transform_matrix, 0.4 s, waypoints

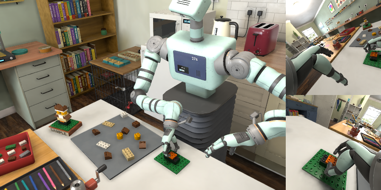R 437 144 38, 10 43 -90, 99 -2 10, 20, tips 14 16 91, 14 60 92, 5 38 54. L 465 357 200, 10 -39 -91, -82 48 -30, 81, tips 13 10 103, 18 -89 104, 3 -90 105. Base. Camera 1036 581 739, -62 -62 -48, -69 72 -5
right matrix: -0.027 0.995 0.098 0.437 0.901 -0.018 0.434 0.144 0.434 0.100 -0.895 0.038; gripper: 0.020; thumb: 0.014 0.016 0.091; index: 0.014 0.060 0.092; middle: 0.005 0.038 0.054
left matrix: -0.558 -0.824 0.098 0.465 -0.782 0.483 -0.394 0.357 0.278 -0.296 -0.914 0.200; gripper: 0.081; thumb: 0.013 0.010 0.103; index: 0.018 -0.089 0.104; middle: 0.003 -0.090 0.105
base: 0.000 0.000 0.000

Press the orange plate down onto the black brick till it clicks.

right matrix: -0.048 0.965 0.259 0.451 0.965 -0.022 0.260 0.143 0.257 0.263 -0.930 0.057; gripper: 0.028; thumb: 0.013 0.012 0.091; index: 0.013 0.067 0.091; middle: 0.005 0.037 0.061
left matrix: -0.558 -0.824 0.098 0.465 -0.782 0.482 -0.394 0.357 0.278 -0.297 -0.914 0.200; middle: 0.003 -0.089 0.105
